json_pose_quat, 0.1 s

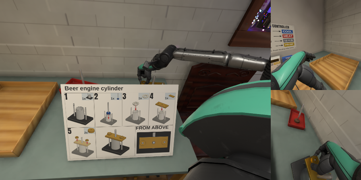R 473 -466 140, -2 0 -100, 100 -1 -2, 12, tips 14 27 124, 16 64 126, 7 44 71, -9 40 63, -21 40 57. L 485 249 204, 61 -41 -67, -78 -48 -41, 96, tips 15 12 123, 21 -106 124, 4 -106 125, -13 -107 122, -28 -104 102. Base. Head -41 37. Camera 107 -57 555, 54 -53 -66, -65 -75 6
{"right": {"position": [0.473, -0.466, 0.140], "rotation": [0.005, -0.710, -0.704, 0.007], "gripper": 0.012, "thumb": [0.014, 0.027, 0.124], "index": [0.016, 0.064, 0.126], "middle": [0.007, 0.044, 0.071], "ring": [-0.009, 0.040, 0.063], "little": [-0.021, 0.040, 0.057]}, "left": {"position": [0.485, 0.249, 0.204], "rotation": [0.001, 0.759, -0.511, 0.404], "gripper": 0.096, "thumb": [0.015, 0.012, 0.123], "index": [0.021, -0.106, 0.124], "middle": [0.004, -0.106, 0.125], "ring": [-0.013, -0.107, 0.122], "little": [-0.028, -0.104, 0.102]}, "base": [0.000, 0.000, 0.000], "head": [-0.717, 0.644]}

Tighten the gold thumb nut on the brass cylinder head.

{"right": {"position": [0.473, -0.466, 0.141], "rotation": [0.005, -0.710, -0.704, 0.008], "gripper": 0.015, "thumb": [0.016, 0.023, 0.124], "index": [0.014, 0.068, 0.126], "little": [-0.020, 0.040, 0.057]}}
